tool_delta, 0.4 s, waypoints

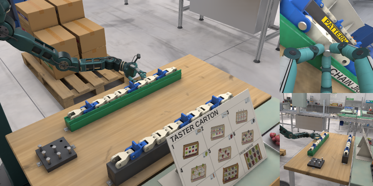R -18 862 1310, 59 -2 -81, -78 -28 -56, 13, tips 0 -13 152, 13 8 152, -13 8 152. Base. Camera 921, -2 59 81, 100 4 0

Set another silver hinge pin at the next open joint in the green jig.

R500500501500500500507t500497500i503502500m497502500
